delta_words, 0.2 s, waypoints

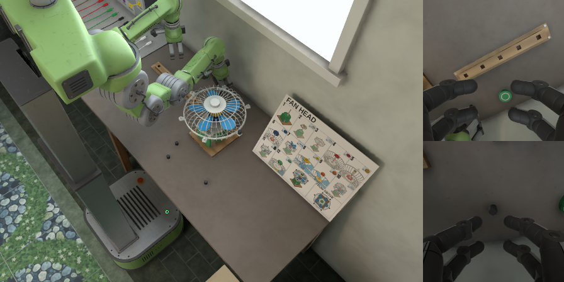R 52 1283 1124, 17 98 10, -51 0 86, 26, tips 19 -21 147, 18 21 146, -18 21 147, -18 -21 146. L -154 1129 1164, 0 100 0, -20 0 98, 36, tips 19 26 130, 18 -26 131, -18 -26 131, -18 26 131. Base. Camera 1350, 0 84 54, 100 0 0

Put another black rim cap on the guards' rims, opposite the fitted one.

R right 7 down 39 away 3 cw 1 open 1t500501500i500500500m500500500r500500500 L right 0 tipaway 1 close 1t500500500i500500500m500500500r500500501 B500500500
